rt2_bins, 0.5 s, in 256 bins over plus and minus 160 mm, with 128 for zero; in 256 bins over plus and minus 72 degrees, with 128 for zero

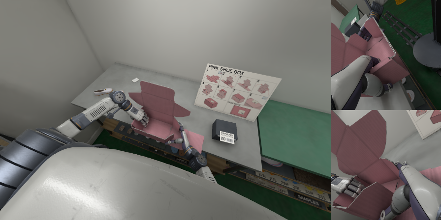R 372 95 895, 1 99 -14, 100 0 5, 96, tips 1 -17 118, 21 130 107, 4 130 108, -13 131 105, -32 129 77. L 374 308 882, 0 3 -100, 1 100 3, 41, tips 15 -35 125, 22 -96 126, 4 -87 126, -12 -84 121, -27 -90 109. Base. Head 21 56. Camera 113 24 1532, 53 20 -82, 35 -94 0

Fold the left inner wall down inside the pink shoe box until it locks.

0 128 128 128 128 128 128 0 128 128 128 128 128 128 128 128 128 128 128 128 128 128 128 128 128 128 128 128 128 222 130 114 122 127 137 129 128 133 127 128 129 128 128 128 128 128 128 128 128 128
